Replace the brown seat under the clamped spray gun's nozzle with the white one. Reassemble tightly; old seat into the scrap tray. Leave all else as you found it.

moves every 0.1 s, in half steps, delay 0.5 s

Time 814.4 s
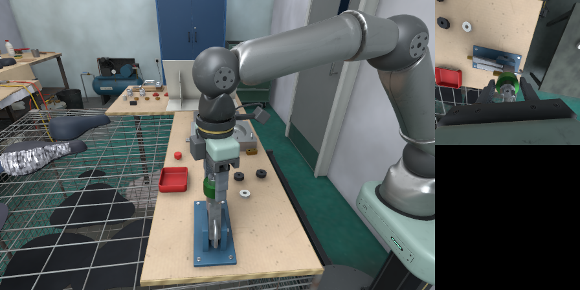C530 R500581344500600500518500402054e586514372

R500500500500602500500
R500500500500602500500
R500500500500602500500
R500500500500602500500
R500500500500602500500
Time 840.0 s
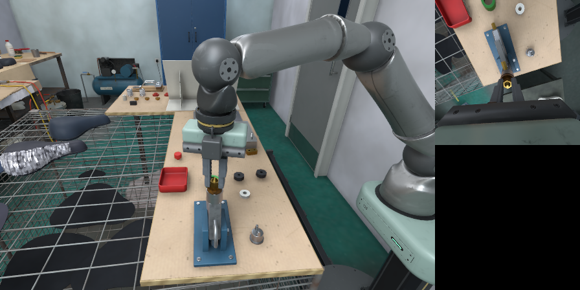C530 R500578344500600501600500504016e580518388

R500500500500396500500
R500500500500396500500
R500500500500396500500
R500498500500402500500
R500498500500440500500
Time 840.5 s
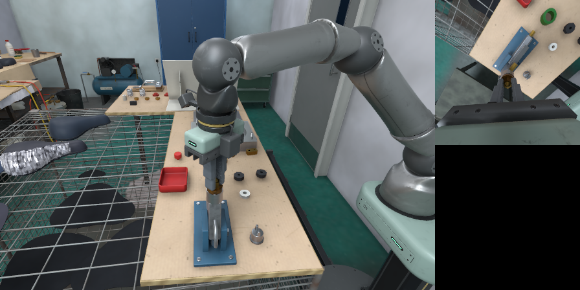C530 R500578344500600500551500586016e577521393

hold
R500500500500498500500
hold
R500500500500500500510
R500500500500500500509
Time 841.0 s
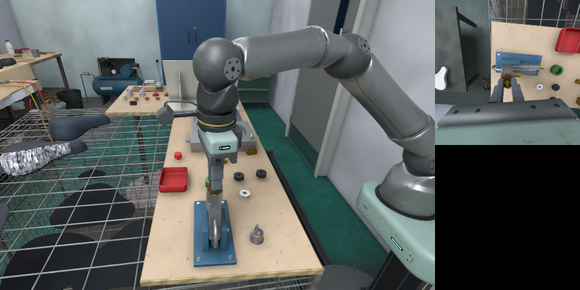C530 R500578344499600500461500592016e574524396

hold
hold
hold
hold
R500500500500544500500
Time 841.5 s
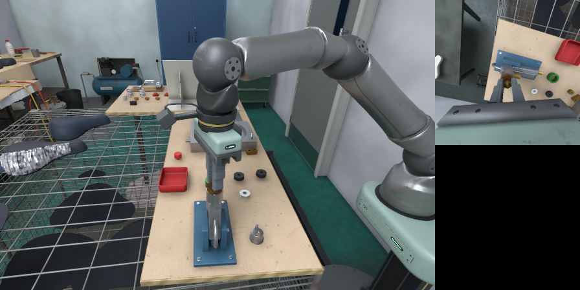C530 R500578344499600500458500591026e574524396

R500500500500588500500
R500498500500600500500e507490487
R500500500500602500500
R500500500500604500500
R500498500500602500500
R500500500500602500500
R500500500500602500500
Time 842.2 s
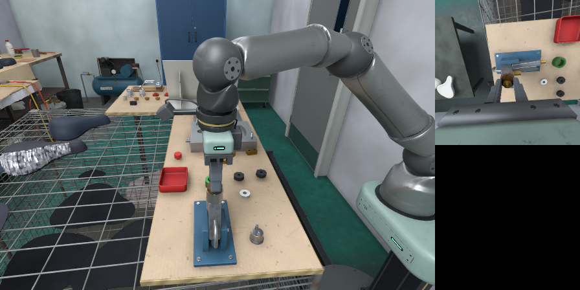C530 R500578344500600500509500600025e576522394

R500500500500602500500
R500500502500602500500
R500500500500602500500
R500500498500602500500e505494487
R500500500500602500500
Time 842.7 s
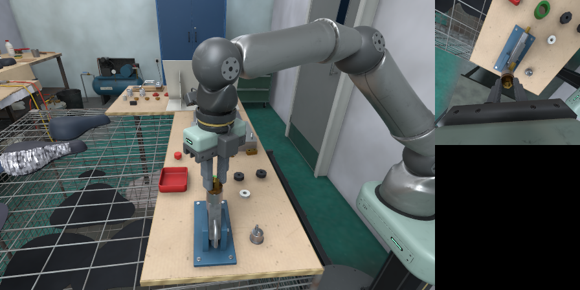C530 R500578344500600500588500547025e579519389

R500500502500602500500
R500500500500602500500
R500500498500602500500
R500500500500602500500
R500498500500602500500
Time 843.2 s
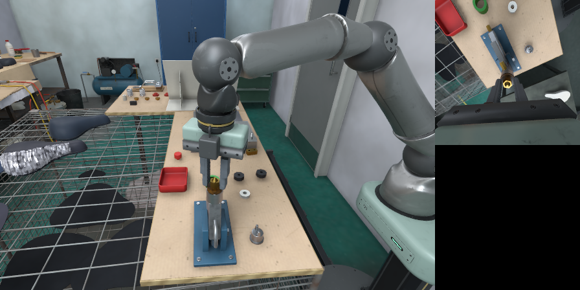C530 R500578344500600500588500453025e581516385

R500500500498602500500
R500500500500602500500
R500500500500602500500
R500500498500602500500
R500500500500602500500e504498491
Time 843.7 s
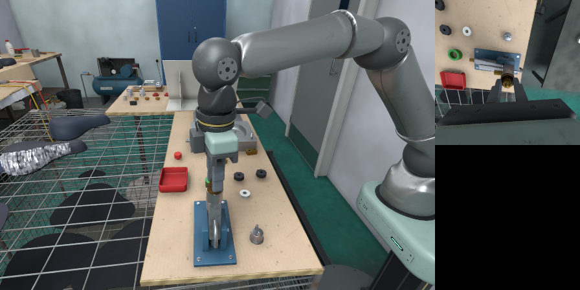C530 R500578344500600500510500400025e583515379

R500500500500602500500
R500500502500602500500
R500500500500602500500
R500500500500602500500
R500500500500602500500
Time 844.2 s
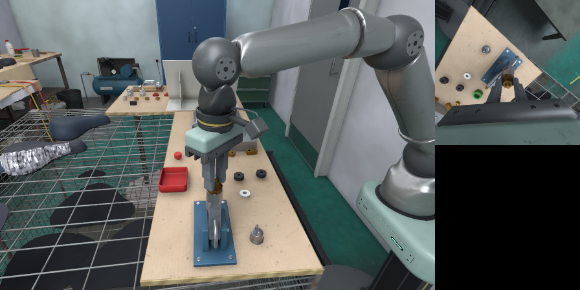C530 R500578344500600500423500436025e585514375

R500500500500602500500
R500500500500602500500
R500500500500602500500
R500500500500594500500
R500500500500558500500
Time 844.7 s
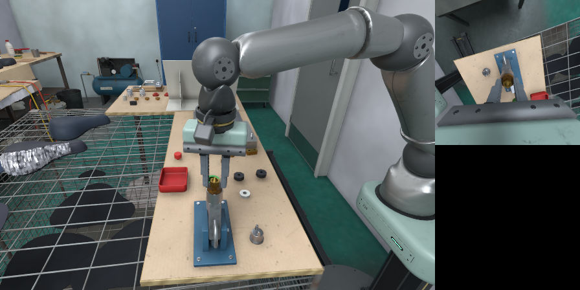C530 R500578344500600500404500529025e587513370

R500500500500520500500
hold
hold
R500500500502500500475
hold
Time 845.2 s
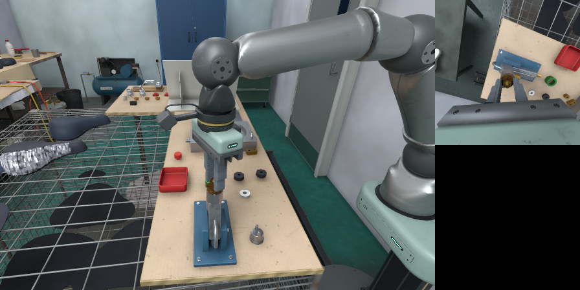C530 R500578344500600500457500590025e588513366

hold
hold
hold
hold
R500500500500456500500
R500500500500412500500
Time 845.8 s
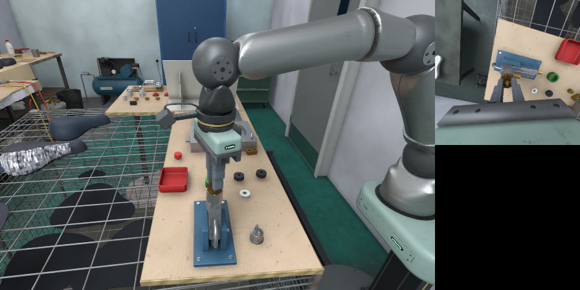C530 R500578344500600500459500591016e588514366

R500500500500398500500
R500498500500398500500
R500498500500398500500e493500525
R500498500500398500500
R500498500500398500500
R500498500500396500500
R500498500500396500500
